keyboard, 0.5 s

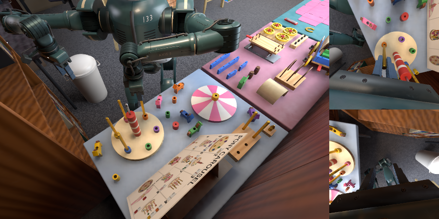R -437 501 531, 0 100 0, -87 0 49, 49. L -121 547 436, 0 100 0, 14 0 -99, 11. Base. Camera 750, -3 83 56, 100 3 0

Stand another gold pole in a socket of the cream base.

L> d2 f12 x11
